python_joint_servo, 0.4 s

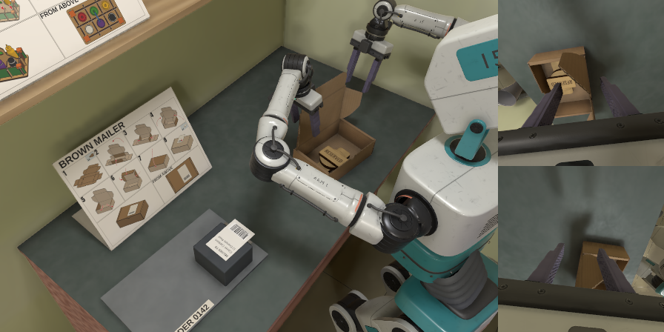R joints 113 30 -110 59 -55 88 -70, 577 -193 171, -3 27 -96, -99 -12 0, 66. L joints 105 30 -89 82 -70 87 -30, 516 84 172, 2 -26 -96, 99 10 0, 75. Torso joints 271. Base. Camera -247 830 1130, 56 -39 -74, -58 -82 0
right.servo_j([1.966, 0.519, -1.914, 1.032, -0.954, 1.537, -1.221])
right.gripper.move(0.066)
left.servo_j([1.832, 0.519, -1.559, 1.436, -1.226, 1.512, -0.521])
left.gripper.move(0.075)
torso.move(0.271)
base.move(0.000, 0.000, 0.000)

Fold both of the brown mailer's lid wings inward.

right.servo_j([1.915, 0.400, -1.902, 0.801, -0.956, 1.586, -1.310])
left.servo_j([1.812, 0.502, -1.509, 1.347, -1.194, 1.471, -0.576])
left.gripper.move(0.011)
